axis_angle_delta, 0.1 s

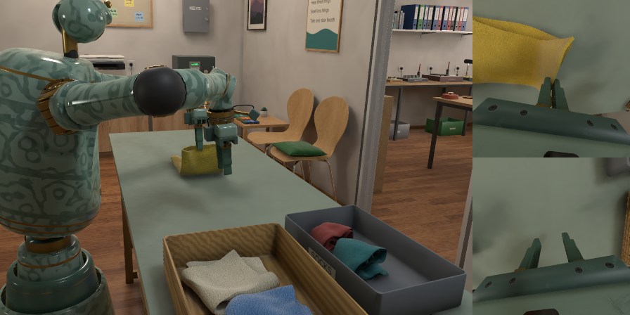R 466 -265 142, 9 2 -100, -1 -100 -2, 43. L 485 74 110, 0 -26 -97, -4 -97 26, 5. Base. Camera 148 -1268 469, 32 91 -28, 95 -32 2

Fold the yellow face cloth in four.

right position: 0.0 0.1 0.0
left position: -0.1 2.1 0.9; rotation: -0.99 0.11 0.00 4.0; gripper: 0.7
base: 0.0 0.0 0.0
